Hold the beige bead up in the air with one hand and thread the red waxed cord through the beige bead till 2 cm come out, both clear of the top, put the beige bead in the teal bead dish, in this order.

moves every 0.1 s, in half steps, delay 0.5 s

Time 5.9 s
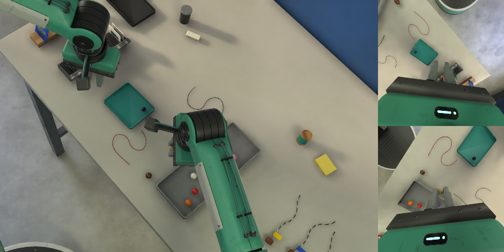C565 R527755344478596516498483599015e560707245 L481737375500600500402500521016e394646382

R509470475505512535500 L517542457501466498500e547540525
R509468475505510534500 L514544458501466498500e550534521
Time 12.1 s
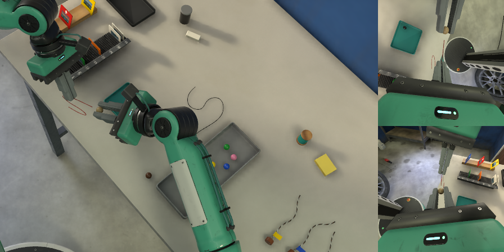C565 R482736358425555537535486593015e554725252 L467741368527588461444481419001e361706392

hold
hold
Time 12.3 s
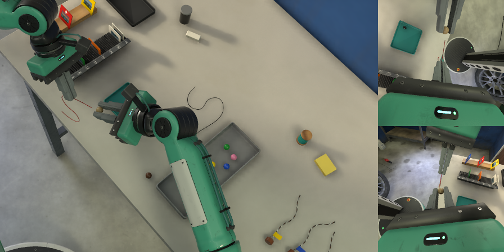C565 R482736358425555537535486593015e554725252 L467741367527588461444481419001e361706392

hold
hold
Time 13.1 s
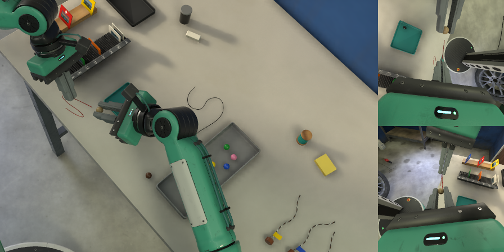C565 R483736358425555537535486593015e554725252 L467741367527588461444481419001e361706392

hold
hold
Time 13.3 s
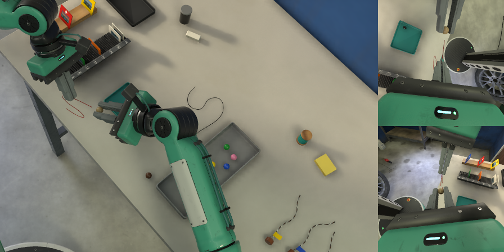C565 R483736358425555537535486593015e554725252 L467741367527588461444481419001e361706392

hold
hold
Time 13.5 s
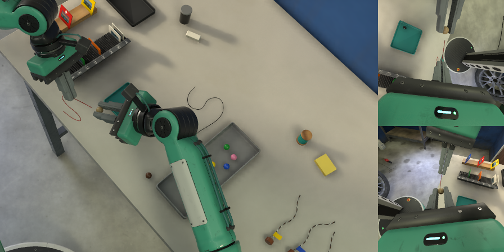C565 R483736358425555537535486593015e554725252 L467741367527588461444481419001e361706392

hold
hold
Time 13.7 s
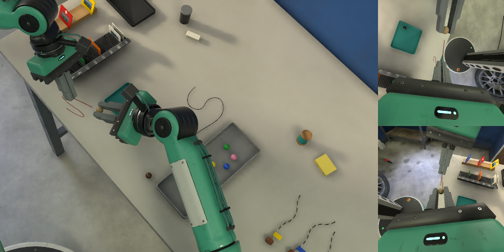C565 R483736358425555537535486593015e554725252 L467741367527588461444481419001e361706392

hold
hold
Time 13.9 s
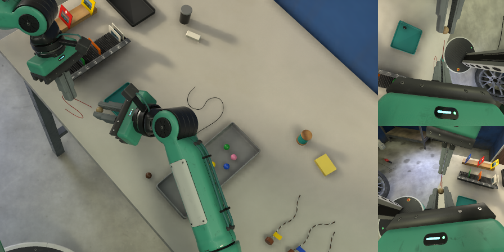C565 R482736358425555537535486593015e554725252 L467741367527588461444481419001e361706392

hold
hold
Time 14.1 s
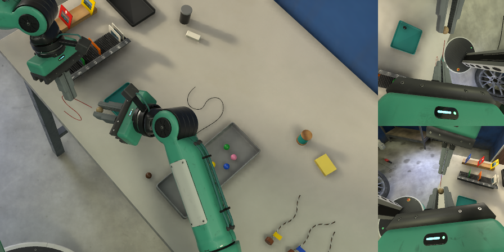C565 R482736358425555537535486593015e554725252 L467741367527588461444481419001e361706392

L504496495
L506496494
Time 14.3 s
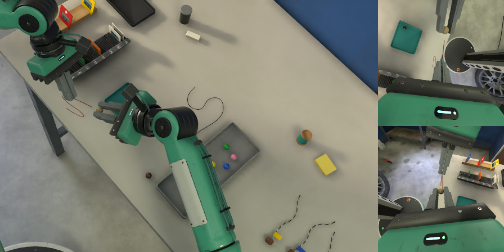C565 R482736358425555537535486593015e554725252 L467741367527588461444481419001e361706392

L506496494
L506496496
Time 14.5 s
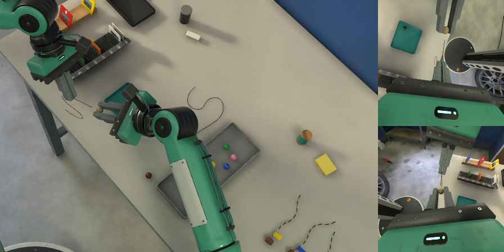C565 R482736358425555537535486593015e554725252 L467741367527588461444481419001e361706392

hold
hold
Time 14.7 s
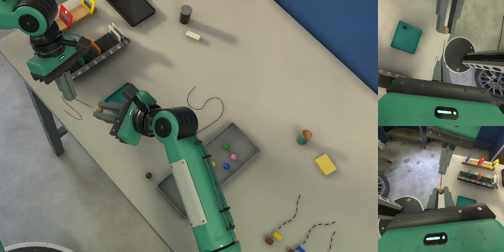C565 R482736358425555537535486593015e554725252 L467741367527588461444481419001e361706392

hold
hold
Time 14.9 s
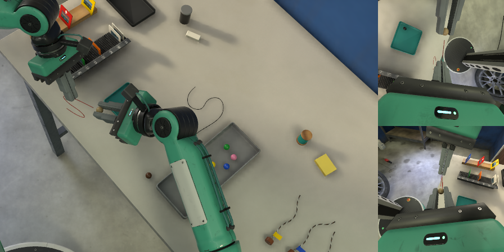C565 R483736358425555537535486593015e554725252 L468741367527588461444481419001e361704392

hold
L499498496499500497500
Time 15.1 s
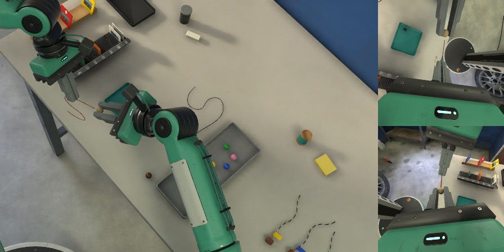C565 R483736358425555537535486593015e554725252 L469741367527588461444481419001e362702392

L502500494497500497500
L505500493498498495500
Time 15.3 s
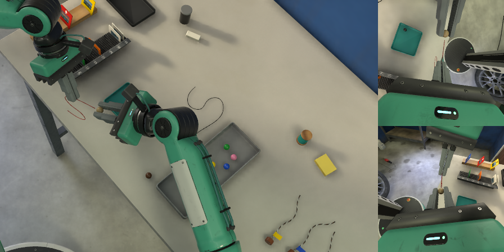C565 R483736358425555537535486593015e554725252 L469741367527588461444481419001e362702392

L506500494498498495500
L507498492
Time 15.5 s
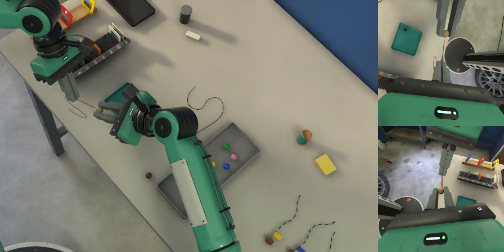C565 R483736358425555537535486593015e554725252 L469741367527588461444481419001e362702392

L510496491
L512494489
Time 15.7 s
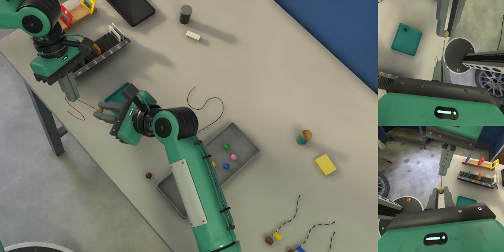C565 R483736358425555537535486593015e554725252 L469740367527588461444481419001e362703392

L515494488
L515494488
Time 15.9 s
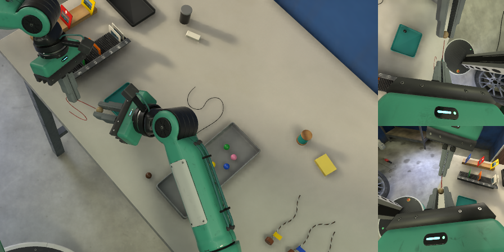C565 R483736358425555537535486593015e554725252 L470741366529587459444481419001e361704392

L517492487
L517492487
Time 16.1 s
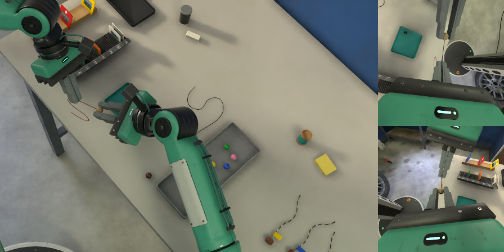C565 R483736358425555537535486593015e554725252 L470741366531586459444481419001e361703392

L517492487
L517492487e524472504
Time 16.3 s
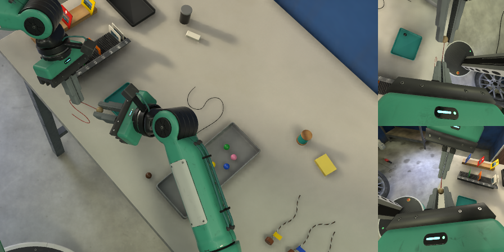C565 R483736358425555537535486593015e554725252 L472740365530586459444481419001e363699393

L517492487e524476504
L515494488e520476503
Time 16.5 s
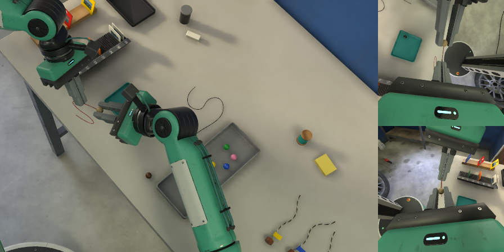C565 R483736358425555537535486593015e554725252 L474740364530586459444481419001e364694393

L510494491e515480501
Le506490500
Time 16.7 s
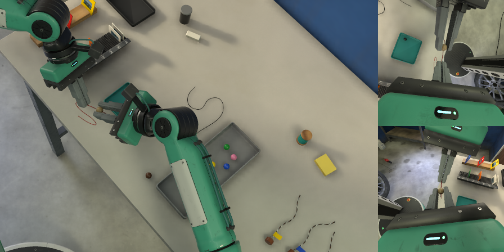C565 R483736358425555537535486593015e554725252 L476739363530586459444481419001e367689393

hold
L499498497
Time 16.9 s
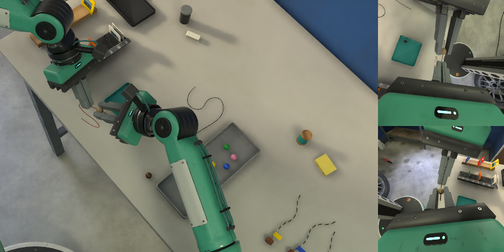C565 R483736358425555537535486593015e554725252 L478739362530586459444481419001e369686394

hold
hold
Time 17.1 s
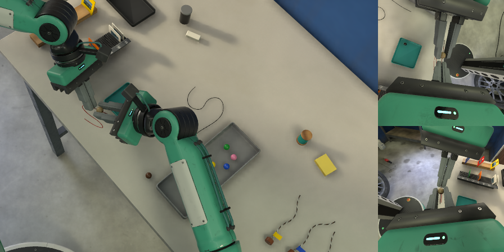C565 R483736358425555537535486593015e554725252 L480738361530586459444481419001e371683394

hold
hold
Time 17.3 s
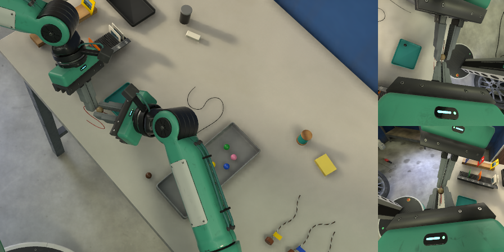C565 R483736358425555537535486593015e554725252 L481738360530586459444481419001e372682394

hold
hold
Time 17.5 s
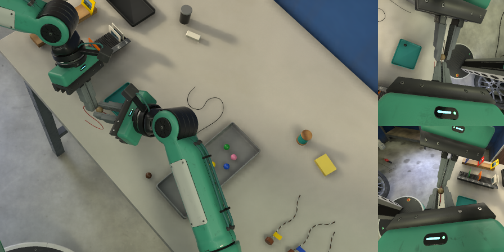C565 R483736358425555537535486593015e554725252 L481738360531586459444481419001e372682394

hold
hold
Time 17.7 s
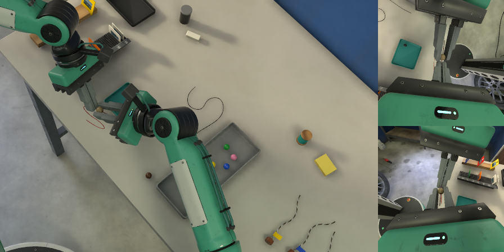C565 R483736358425555537535486593015e554725252 L481738360531586459444481419001e372682394

hold
hold
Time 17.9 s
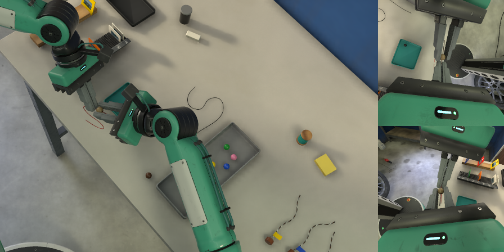C565 R483736358425555537535486593015e554725252 L481738360531586459444481419001e372682394

R501504498 L501504498
R502512501 L502512501
R504524506 L504524506
R509534511e490514509 L509534511501498503500
R514538522497500501500e487512514 L514538522502498507500
R519540530496502501500 L519536532501498509500
R524538536495502502500 L523534538503496510500
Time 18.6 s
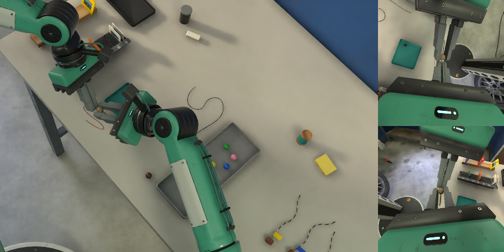C565 R483736358425555537535486593015e554726252 L481739360531586459444481419001e372682394

R524534540495502502500 L524532542502496511500
R524534540495502502500 L522532541502496513500
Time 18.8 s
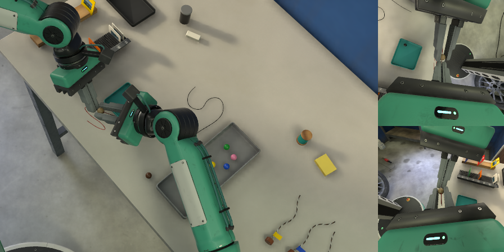C565 R483739359425555537535486593015e554727252 L481741361530586459444481419001e373682394

R522538539495502502500 L522536541504496514500
R520542534495502502500 L519540536504496514500
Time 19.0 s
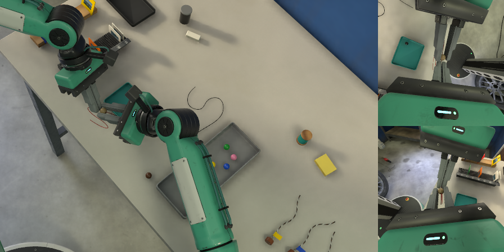C565 R485743362425555536535487593015e552729253 L483746364529587459445480419001e376679395

R515544529495502502500 L517540529504496512500
R513544524495502502500 L513540524505496510500
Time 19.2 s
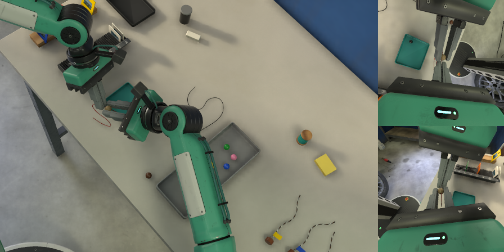C565 R487748366425555535536489593015e550730256 L485750368526588460447479418001e381676395

R511542517 L509540518503496510500
R507538511497502501500 L506536513501496509500
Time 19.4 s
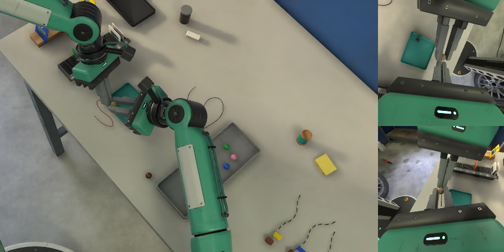C565 R490752371424555534536492593015e546732260 L488754373522589461449476417001e388674396

R502532505497502501500 L504530508
R502524501 L501522503501498503500
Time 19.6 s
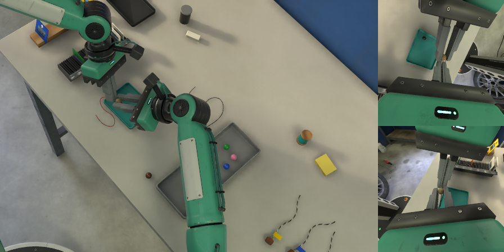C565 R492757375424555534537494593015e543733263 L490759378517591462451474416001e394672397

R501516498 L500514500
R499508497 L501508498
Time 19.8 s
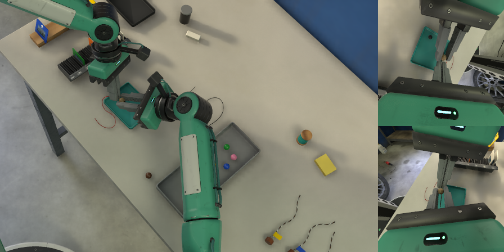C565 R494762378423555533537497593015e539735266 L492763381514592464454473415001e400671397

R499504497 L499504497
hold
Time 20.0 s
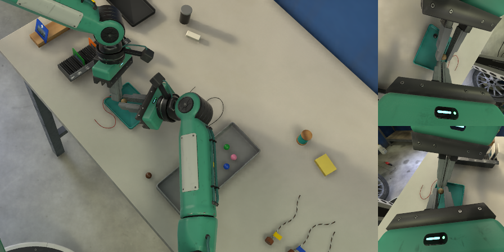C565 R495765380423555533538497593015e537736268 L492767382511593464455472415001e404671398

hold
L499498496
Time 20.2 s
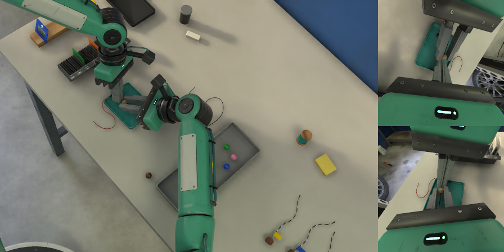C565 R495769380423555533538499592015e535738268 L493771383510593464457471414001e406672398

hold
L499498497
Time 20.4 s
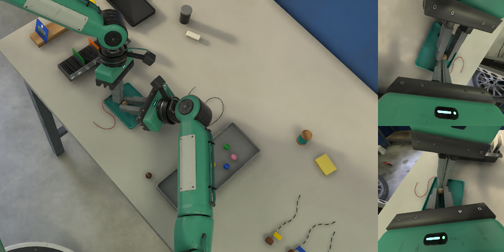C565 R495771380423555533538499592015e535738269 L493772383510593464457472414001e407672398

hold
hold
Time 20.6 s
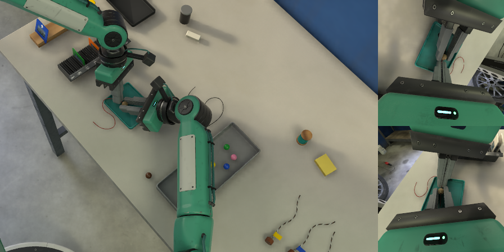C565 R495771380423555533538499592015e535738269 L493772383510593464457472414001e407673398

hold
hold
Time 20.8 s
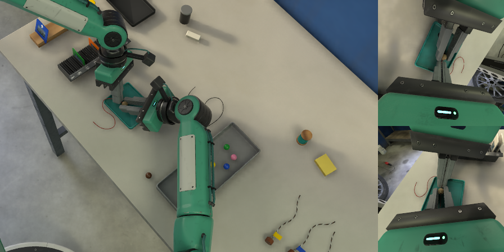C565 R495771380423555533538499592015e535738269 L493772383510593464457472414001e407673398

hold
R499498497500500500513
hold
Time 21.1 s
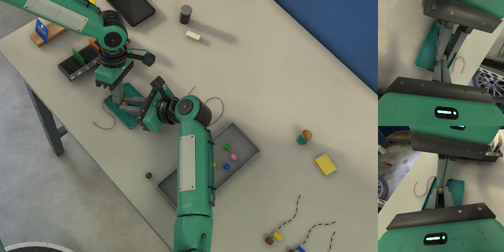C565 R495771380423555533538499592015e535738269 L493772383510593464457472414001e407673398

hold
hold
L499498497500500500512
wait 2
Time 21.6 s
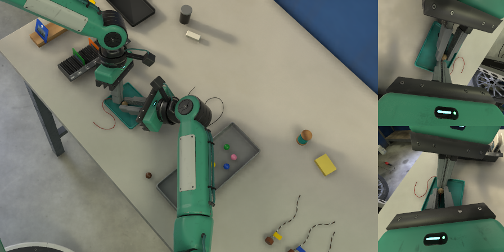C565 R495771381423555533538499592021e535738269 L493772383510593464457472414001e407673398

hold
R499494496 L499494497
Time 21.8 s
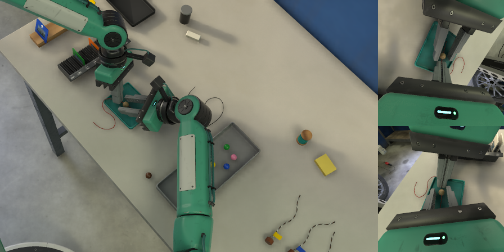C565 R495771381423555533538499592028e535738269 L493772383510593464457472414001e407673398

R502488494 L498488499
R506476494e506482500 L494476500
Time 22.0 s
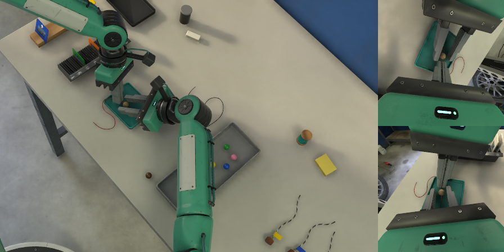C565 R495771381423555533538499592028e535738269 L493772383510593464457472414005e407673398

R511462491 L489462502502500501503
R520448486500500500508 L480448508502500501515
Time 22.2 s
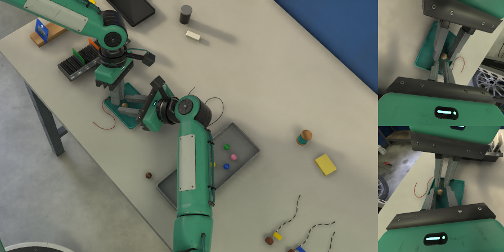C565 R495771381423555533538499592028e535738269 L493772383510593464457472414013e407673398

R529436478 L468436512
R536430475500500500510 L460428518500500500516e439504494
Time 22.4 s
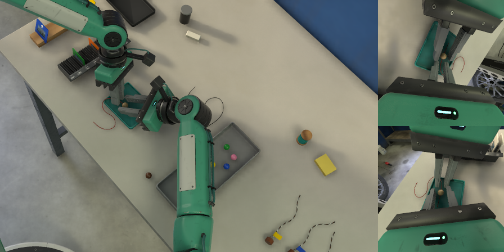C565 R495771380423555533538499592028e535738269 L493772383510593464457472414013e407673398

R541426474 L454428522
R538436477500500500504 L459440520500502500506
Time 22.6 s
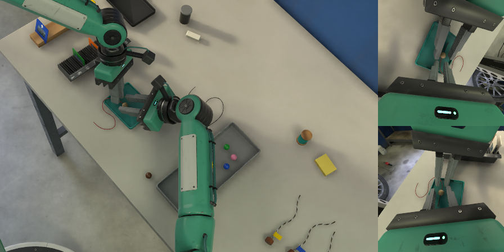C565 R496769380423555533538499592028e536737268 L492770383510593464457472414013e406672398

R527456482 L472458514
R513476488e507482498 L485476506
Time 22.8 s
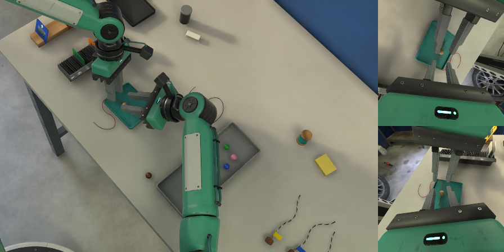C565 R498763379423555533538499592036e538734267 L490765384510593465457472414028e402670397

R505488493 L494488500
hold
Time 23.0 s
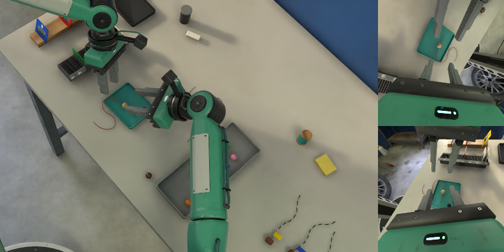C565 R502756377423555533538499592046e542731265 L486757387510593465457472414044e394670396

hold
hold
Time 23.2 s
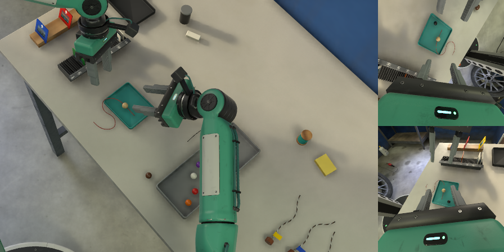C565 R507749374423555533539499592050e545728263 L481750389511593465457472414050e387671395

R499498497
hold
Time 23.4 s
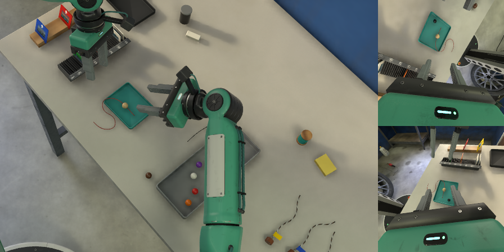C565 R508746373423555533539499592050e546726262 L480748390510593465456472414050e385671395

hold
hold
